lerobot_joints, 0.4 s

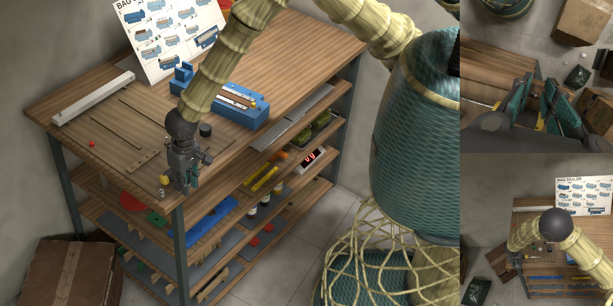R joints 138 -14 12 104 4 -32 56, 705 -11 32, 0 0 -100, 65 76 0, 26. Torso joints 579. Base. Camera 601 1130 1276, -1 -71 -70, -100 1 0
{"j1.pos": 137.7, "j2.pos": -14.2, "j3.pos": 12.2, "j4.pos": 104.4, "j5.pos": 3.7, "j6.pos": -31.7, "j7.pos": 55.8, "grip.pos": 23, "t1.pos": 578.5, "forward.pos": 0.0, "left.pos": 0.0, "turn_left.pos": 0.0}

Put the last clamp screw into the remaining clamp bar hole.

{"j1.pos": 136.7, "j2.pos": -14.3, "j3.pos": 12.0, "j4.pos": 104.4, "j5.pos": 3.6, "j6.pos": -30.7, "j7.pos": 55.5, "grip.pos": 23, "t1.pos": 578.5, "forward.pos": 0.0, "left.pos": 0.0, "turn_left.pos": 0.0}
